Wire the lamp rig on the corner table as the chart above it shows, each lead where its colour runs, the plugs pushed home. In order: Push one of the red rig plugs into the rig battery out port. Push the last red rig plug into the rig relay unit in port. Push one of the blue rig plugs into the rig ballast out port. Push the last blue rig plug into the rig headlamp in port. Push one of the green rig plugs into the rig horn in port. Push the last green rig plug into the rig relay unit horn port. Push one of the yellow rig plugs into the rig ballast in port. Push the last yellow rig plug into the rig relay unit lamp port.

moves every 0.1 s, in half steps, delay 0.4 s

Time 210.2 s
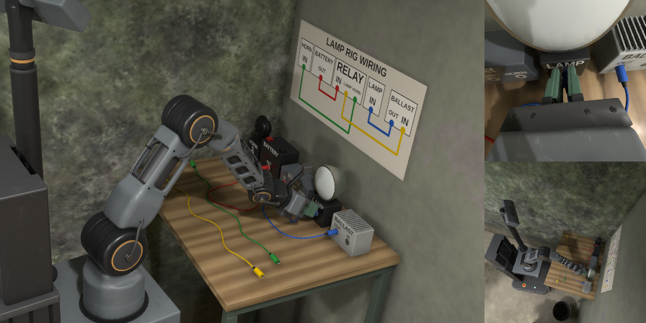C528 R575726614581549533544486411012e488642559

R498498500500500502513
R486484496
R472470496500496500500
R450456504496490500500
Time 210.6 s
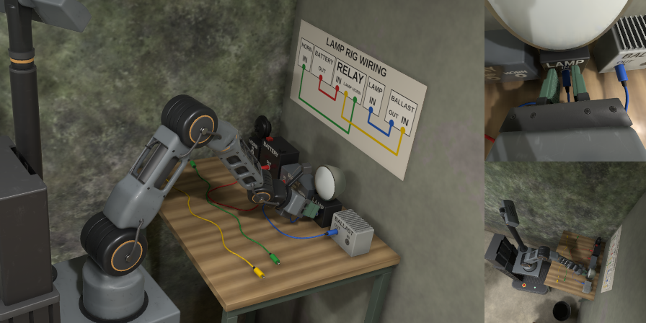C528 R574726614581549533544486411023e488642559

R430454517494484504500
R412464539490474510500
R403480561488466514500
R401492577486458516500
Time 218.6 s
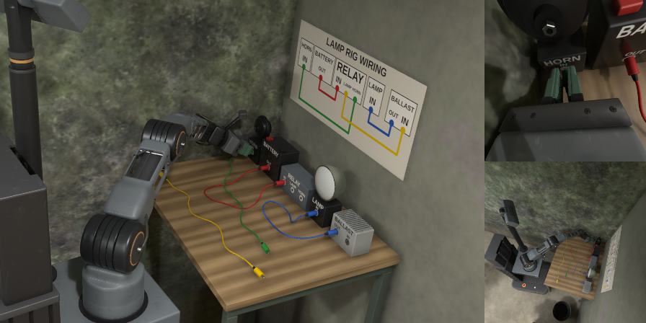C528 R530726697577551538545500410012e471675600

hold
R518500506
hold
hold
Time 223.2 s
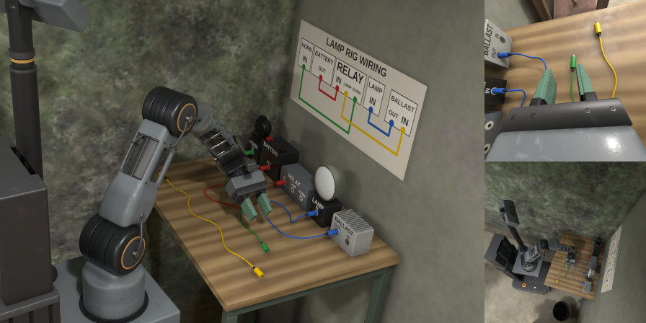C528 R537719587544554428413505450036e477640567

R502504498
hold
hold
hold
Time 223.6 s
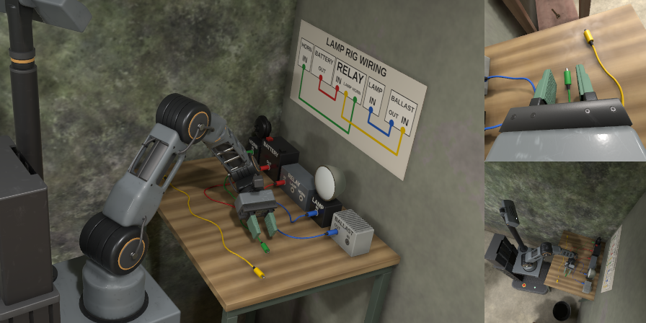C528 R540726579532550420407500463036e484645569

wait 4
R498500500
hold
hold
hold
R502510492498502500500
R504522486498504500500
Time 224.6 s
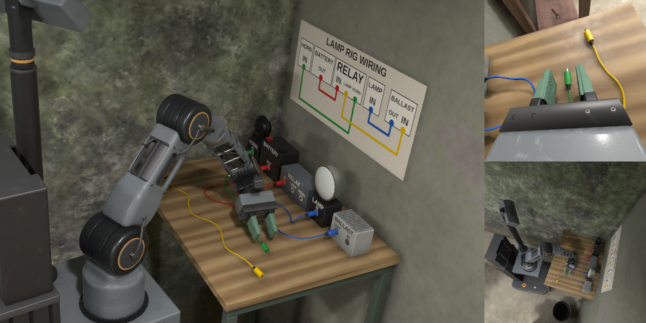C528 R540726579532551420407500463036e484645569

R504526490500504500500
R502522496500502500492
R500514500
R500510500
hold
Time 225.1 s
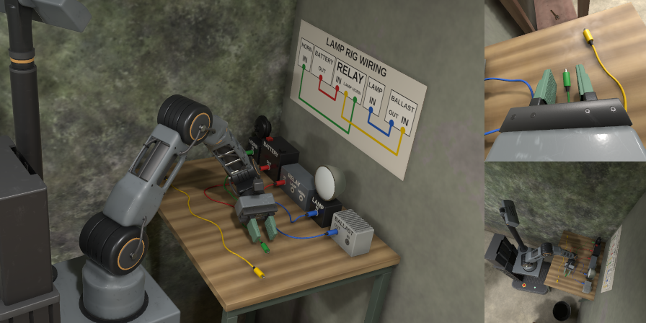C528 R540729577531550419407500464036e485646570

hold
R500500500500500500472
hold
hold
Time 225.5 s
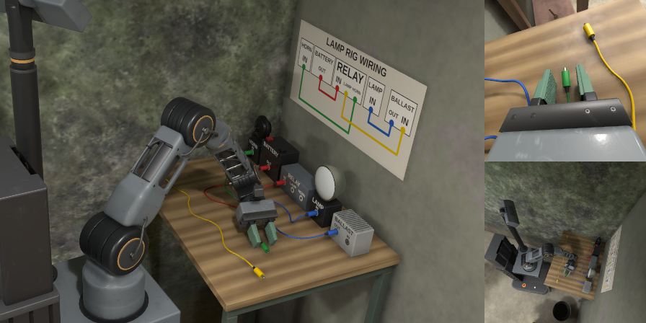C528 R540732577530550419406500465034e487648571

hold
hold
hold
R500480500504496496500
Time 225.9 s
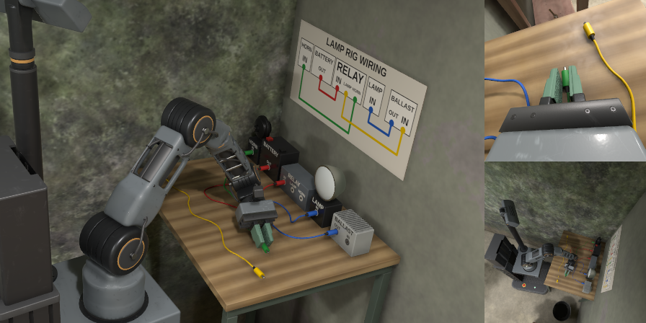C528 R540732577530550419406500465013e487648571

R498462502506492492500
R496450508508480490500
R498450520508466488500
R500456534506454486500
R504470544502450488500
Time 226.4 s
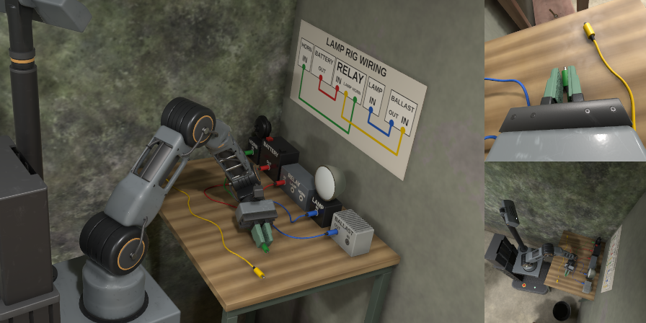C528 R540731577531550419407501464012e486647570

R506486550500448490500
R506494552498446492500
R506498550498446494500
R508502550498444498500
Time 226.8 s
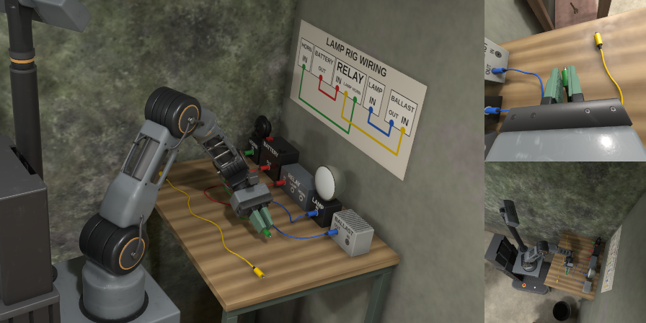C528 R540721581552551432417511445012e477639564

R510504550498444498500
R510502552496446500500
R512502552496446500500
R515502554496446500500
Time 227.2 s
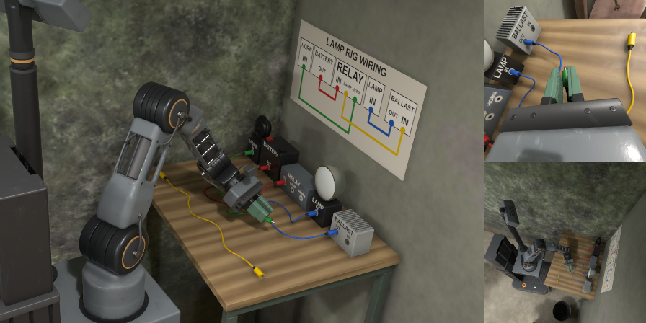C528 R541719591577546456445515418012e472636562

R517502558494446502500
R521504564494446504500
R529506568492444504500
R539512570490448502500
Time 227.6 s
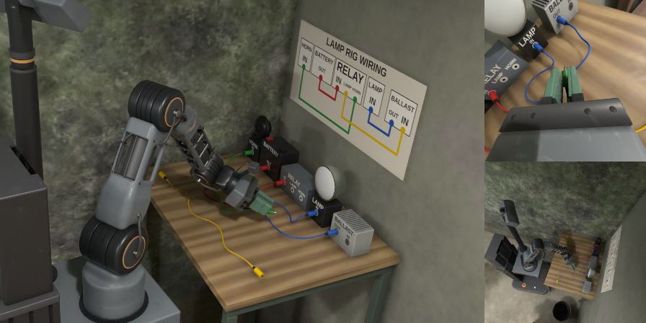C528 R543720602588545489481513403012e470634559

R551518564488456502500
R558522553488466502500
R552520534492480500500
R538516520
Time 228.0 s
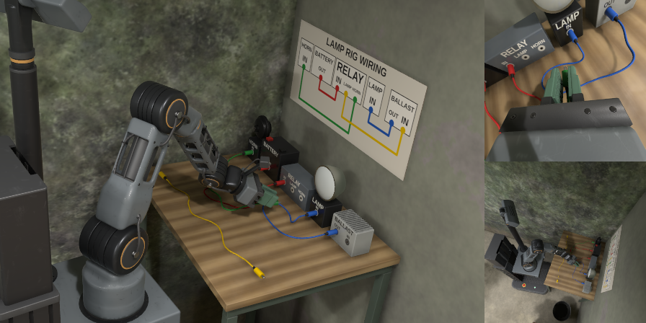C528 R547720615586547521520508402012e472635558

R520508510500498500500
hold
R502498500
hold
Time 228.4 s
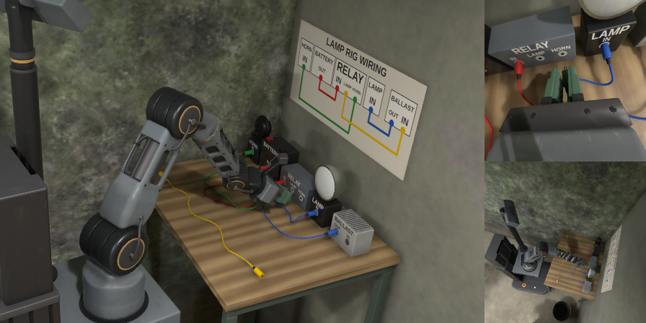C528 R557725627578550538544500410012e480639562

hold
hold
hold
hold
hold
